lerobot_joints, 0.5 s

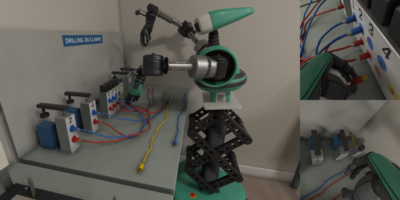R joints 144 34 -102 86 -75 106 -87, 482 -144 1246, -15 24 -96, 69 -67 -28, 25, tips 15 27 124, 24 67 125, 6 67 125, -10 40 66, -21 39 59. L joints 102 25 -106 97 -112 96 -5, 534 93 902, 38 -18 -91, 3 -98 21, 8, tips 14 -36 124, 25 -59 126, 7 -58 126, -10 -43 56, -22 -42 51. Torso joints 245. Base. Camera 145 1087 1310, 23 -91 -35, -97 -24 0
{"right_j1.pos": 143.6, "right_j2.pos": 34.4, "right_j3.pos": -101.9, "right_j4.pos": 86.0, "right_j5.pos": -74.9, "right_j6.pos": 106.4, "right_j7.pos": -87.0, "right_grip.pos": 26, "right_thumb_x.pos": 15.0, "right_thumb_y.pos": 26.8, "right_thumb_z.pos": 124.5, "right_index_x.pos": 23.9, "right_index_y.pos": 66.9, "right_index_z.pos": 125.4, "right_middle_x.pos": 6.4, "right_middle_y.pos": 66.7, "right_middle_z.pos": 125.2, "right_ring_x.pos": -9.7, "right_ring_y.pos": 40.3, "right_ring_z.pos": 66.0, "right_little_x.pos": -21.2, "right_little_y.pos": 38.8, "right_little_z.pos": 59.5, "left_j1.pos": 101.7, "left_j2.pos": 24.8, "left_j3.pos": -106.1, "left_j4.pos": 97.5, "left_j5.pos": -111.7, "left_j6.pos": 96.1, "left_j7.pos": -5.2, "left_grip.pos": 9, "left_thumb_x.pos": 13.8, "left_thumb_y.pos": -35.6, "left_thumb_z.pos": 124.4, "left_index_x.pos": 24.6, "left_index_y.pos": -59.3, "left_index_z.pos": 126.1, "left_middle_x.pos": 6.5, "left_middle_y.pos": -58.4, "left_middle_z.pos": 125.5, "left_ring_x.pos": -10.3, "left_ring_y.pos": -43.0, "left_ring_z.pos": 56.1, "left_little_x.pos": -21.9, "left_little_y.pos": -41.6, "left_little_z.pos": 51.0, "t1.pos": 245.3, "forward.pos": 0.0, "left.pos": 0.0, "turn_left.pos": 0.0}

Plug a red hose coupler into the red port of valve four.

{"right_j1.pos": 143.6, "right_j2.pos": 34.4, "right_j3.pos": -101.9, "right_j4.pos": 86.1, "right_j5.pos": -74.8, "right_j6.pos": 106.4, "right_j7.pos": -87.0, "right_grip.pos": 26, "right_thumb_x.pos": 15.0, "right_thumb_y.pos": 26.9, "right_thumb_z.pos": 124.5, "right_index_x.pos": 23.9, "right_index_y.pos": 66.8, "right_index_z.pos": 125.4, "right_middle_x.pos": 6.4, "right_middle_y.pos": 67.0, "right_middle_z.pos": 125.3, "right_ring_x.pos": -9.8, "right_ring_y.pos": 40.3, "right_ring_z.pos": 65.7, "right_little_x.pos": -20.7, "right_little_y.pos": 38.8, "right_little_z.pos": 58.8, "left_j1.pos": 101.7, "left_j2.pos": 24.8, "left_j3.pos": -106.1, "left_j4.pos": 97.2, "left_j5.pos": -111.5, "left_j6.pos": 96.1, "left_j7.pos": -5.5, "left_grip.pos": 0, "left_thumb_x.pos": 16.8, "left_thumb_y.pos": -57.8, "left_thumb_z.pos": 116.3, "left_index_x.pos": 21.5, "left_index_y.pos": -46.7, "left_index_z.pos": 121.8, "left_middle_x.pos": 5.3, "left_middle_y.pos": -47.9, "left_middle_z.pos": 120.5, "left_ring_x.pos": -10.4, "left_ring_y.pos": -43.3, "left_ring_z.pos": 56.0, "left_little_x.pos": -21.2, "left_little_y.pos": -40.7, "left_little_z.pos": 51.7, "t1.pos": 245.3, "forward.pos": 0.0, "left.pos": 0.0, "turn_left.pos": 0.0}
